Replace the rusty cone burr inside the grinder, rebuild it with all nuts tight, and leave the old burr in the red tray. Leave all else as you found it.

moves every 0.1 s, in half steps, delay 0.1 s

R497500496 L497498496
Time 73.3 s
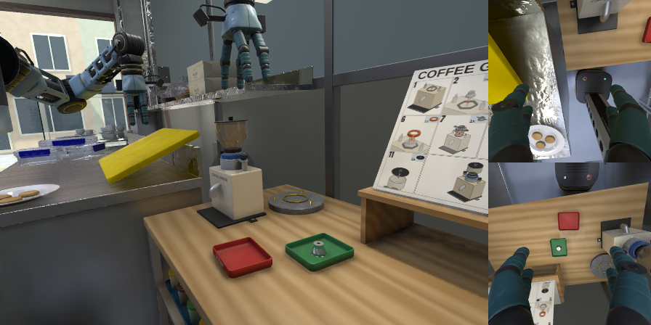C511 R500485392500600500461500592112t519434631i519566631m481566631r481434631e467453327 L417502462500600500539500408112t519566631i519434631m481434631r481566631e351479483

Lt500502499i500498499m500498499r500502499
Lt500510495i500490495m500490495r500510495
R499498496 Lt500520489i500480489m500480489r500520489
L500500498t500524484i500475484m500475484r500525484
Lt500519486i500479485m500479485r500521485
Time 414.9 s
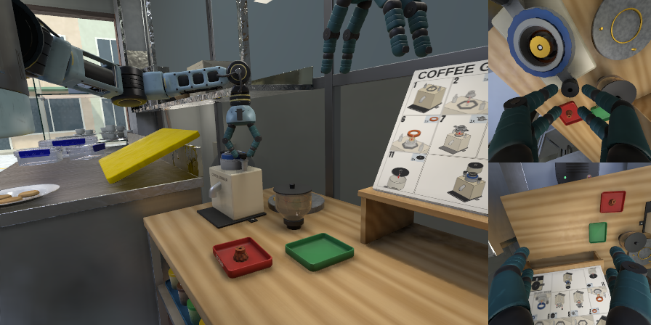C511 R543485347500600500463500593112t519434631i519566631m481566631r481434631e508453283 L498530444502600492597500523032t519524631i519476631m481479630r481522630e421479439

L513500506500370500500
L512498510500370500500
L510498513502370500500
L509498515502370500500
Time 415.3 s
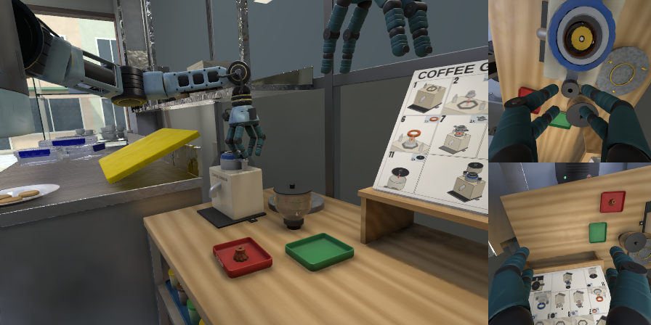C511 R543485347500600500463500593112t519434631i519566631m481566631r481434631e508453283 L501530446507600496552500586031t519524631i519477631m481477631r481523631e421479439

L505498515502370500500
L501498516500370498500
L496498515500370498500
L492498515500370500500
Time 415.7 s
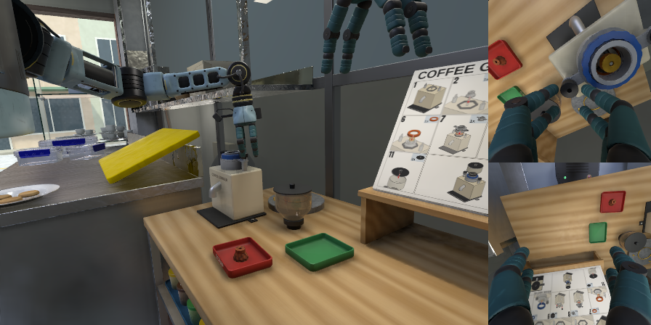C511 R543485347500600500463500593112t519434631i519566631m481566631r481434631e508453283 L501530449508600501485500599031t519524631i519477631m481477631r481523631e420480439

L488498514500378500500
L489498510502414500500
L494498503502456500500t500501501
hold
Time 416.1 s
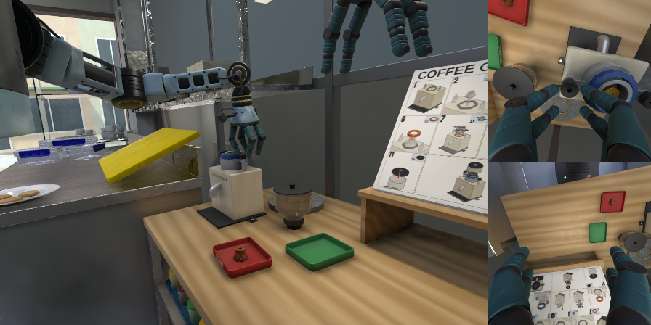C511 R543485347500600500463500593112t519434631i519566631m481566631r481434631e508453283 L500530452506600506428500570030t519523631i519477631m481477631r481523631e421481439

hold
hold
L498500498500502500500t500495500i500504500m500505500r500495500
L498500498500506500500
L500500498500510500500t500494500i500504500r500495500
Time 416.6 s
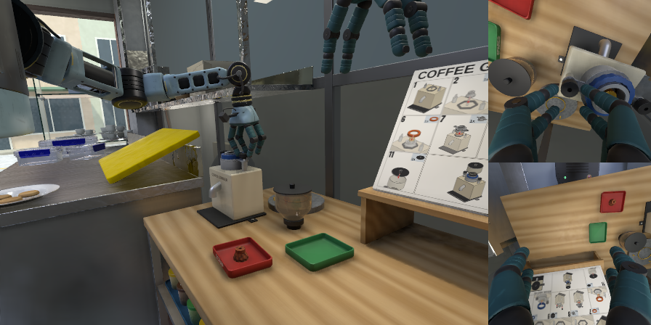C511 R543485347500600500463500593112t519434631i519566631m481566631r481434631e508453283 L500530452505600507427499568025t519520631i519479631m481479631r481521631e421481439

L501498496500516500500t500496500i500499500m500505500r500495500
L503498491500534500500t500496499i500505499m500504499r500495499
L504498489500556500500t500491496i500515495m500513495r500487495
L506498485500588500500t500485494i500524491m500520491r500480491
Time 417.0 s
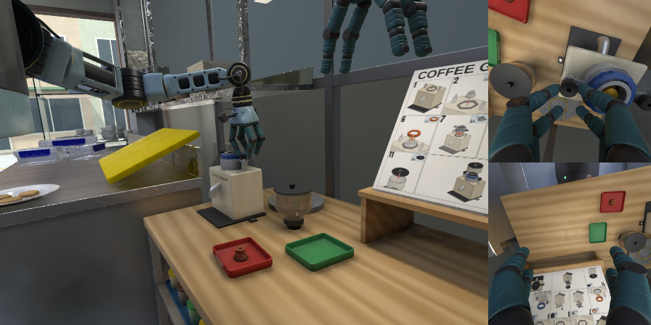C511 R543485347500600500463500593112t519434631i519566631m481566631r481434631e508453283 L500530451506600505441499581021t519518631i519480631m481485630r481514630e421481439

L505498481500616500500t500485493i500524490m500519491r500481491
L502498477500634500500t500483493i500524489m500514493r500486493
L498498476500642500500i500524490m500511495
L492496475500642500500
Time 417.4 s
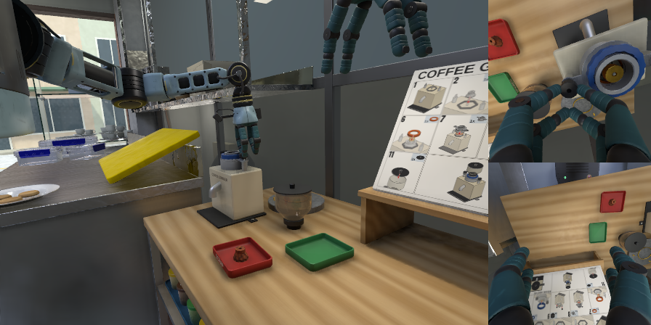C511 R544485347500600500463500593112t519434631i519566631m481566631r481434631e508453283 L501530449508600500501500600019t519516630i519482630m481494626r481505626e421480439

L488496478500642500500
L485498480500642500500
L481498483500644500500
L478498487500644500500
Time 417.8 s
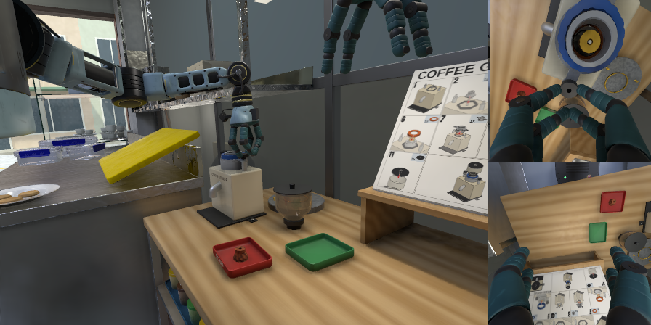C511 R544485347500600500463500593112t519434631i519566631m481566631r481434631e508453283 L500530445505600494577500564018t519516630i519482631m481494627r481505627e420479439

L476498492500644500500
L475496496500642500500
L476496500500642500500
L477498506500642502500
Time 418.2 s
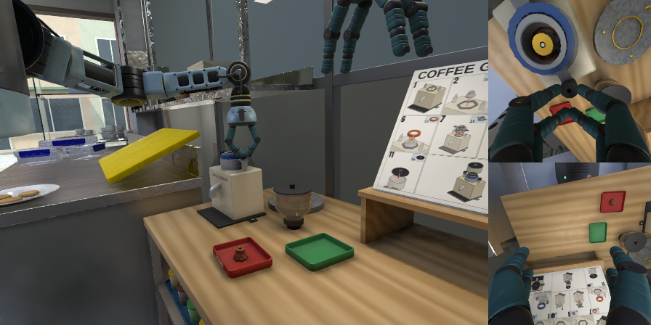C511 R544485347500600500463500593112t519434631i519566631m481566631r481434631e508453283 L496530444498600492596500472018t519516630i519482631m481494627r481505627e420479439

L479498510500642502500
L482498513500642500500
L486498516500634500500
L490498512500596500500
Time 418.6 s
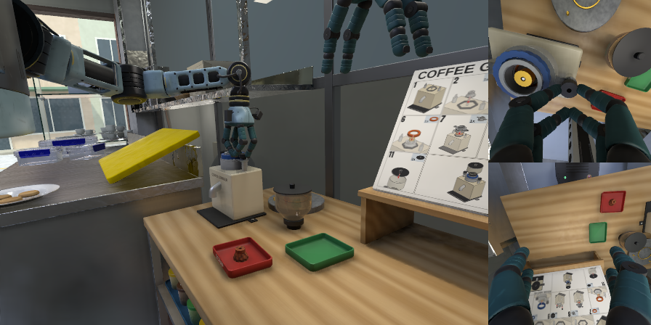C511 R544485347500600500463500593112t519434631i519566631m481566631r481434631e508453283 L493530447492600496541500409018t519517630i519482631m481494627r481505627e420478440

hold
hold
hold
hold
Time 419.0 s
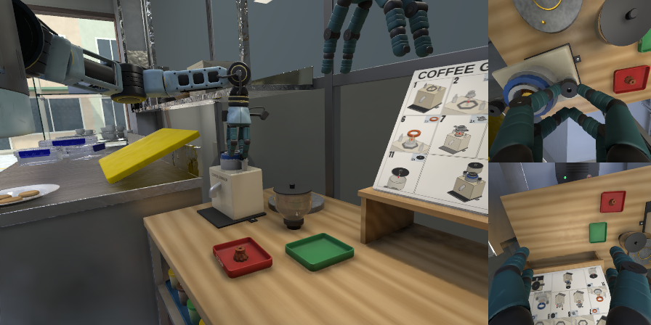C511 R544485347500600500463500593112t519434631i519566631m481566631r481434631e508453283 L492530447491600498521500402018t519517630i519482631m481494627r481505627e420477440

L497498496500476500500t500488496i501518493m500508496r500492496
L501498492500450500500t500496499i500506498m500503499r500497499
L502498488502414500500t500501500i500499500m500499500r500501500
L506498485502390500500t500503500i500497500m500497500r500503500
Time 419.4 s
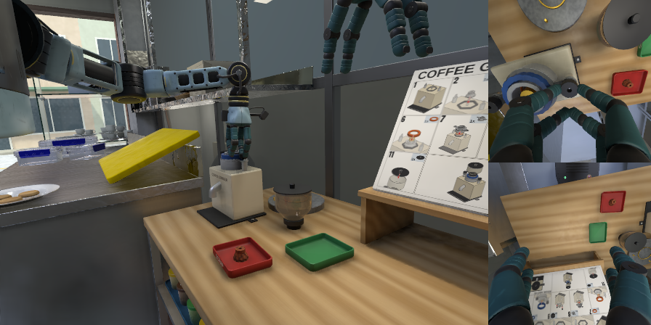C511 R544485347500600500463500593112t519434631i519566631m481566631r481434631e508453283 L493530447492600497537500407020t519518631i519481631m481494627r481506627e421478439

L510498484500376500500t500504499i500495500m500495500r500505500
L514498486500370498500t500505499i500494500m500489502r500511502
L516498489500370498500t500504500i500497500m500488503r500512503
L517498491500370500500t500502500m500489503r500511503
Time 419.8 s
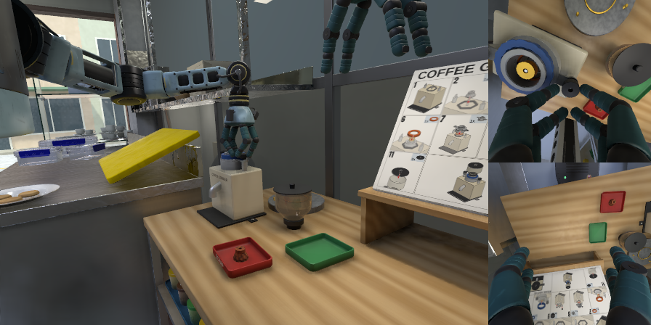C511 R543485347500600500463500593112t519434631i519566631m481566631r481434631e508453283 L495530445497600492594500466032t519524630i519476631m481485629r481515628e420479439

L517498495500370500500m500492502r500508502e508498499
L518498499500370500500t500499500
L517498503502370500500m500497501r500503501
L515498506500372500500
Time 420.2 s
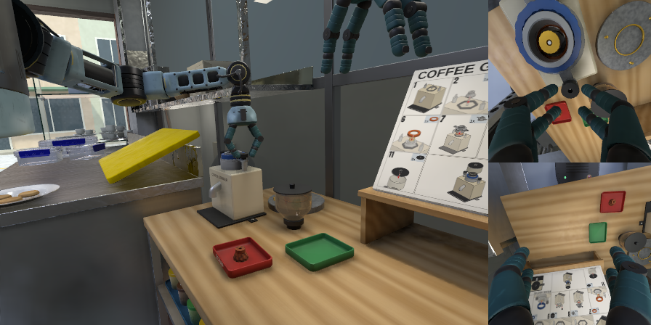C511 R543485347500600500463500593112t519434631i519566631m481566631r481434631e508453283 L498530445503600492594500534032t519524631i519476631m481478630r481522630e420479439

L513498508500372500500
L510498513500372500500
L506498513500370500500
L505498515502370500500
